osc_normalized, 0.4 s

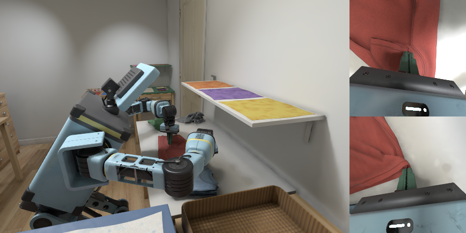R 607 -96 43, 27 45 -86, 96 -17 21, 2. L 468 170 30, 0 0 -100, -83 56 0, 2. Base. Camera 234 -948 598, 22 92 -33, 97 -24 -1

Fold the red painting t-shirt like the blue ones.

[-0.103, 0.012, 0.092, -0.003, 0.014, 0.019, 0.99, -0.032, 0.042, 0.029, 0.000, -0.003, -0.094, 0.93, 0.000, 0.000, 0.000]
